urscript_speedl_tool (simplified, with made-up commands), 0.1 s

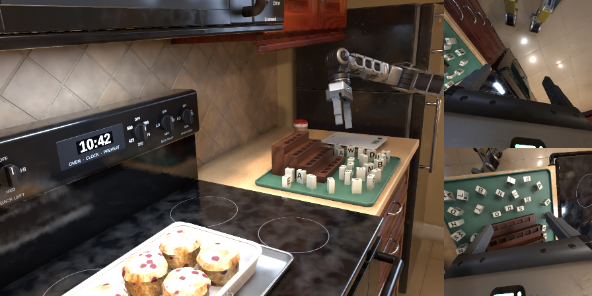R 369 298 1173, 1 92 -39, -51 -33 -80, 110. L 547 194 785, 0 100 0, 25 0 -97, 110. Camera 470, -2 29 96, 100 6 0

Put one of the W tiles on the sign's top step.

right: speedl(in_tool([-0.067, 0.114, 0.149, 0.12, 0.15, 0.50]), a=5)
right: rq_move(0)
left: speedl(in_tool([0.000, 0.000, 0.000, 0.00, 0.00, 0.00]), a=5)
left: rq_move(0)
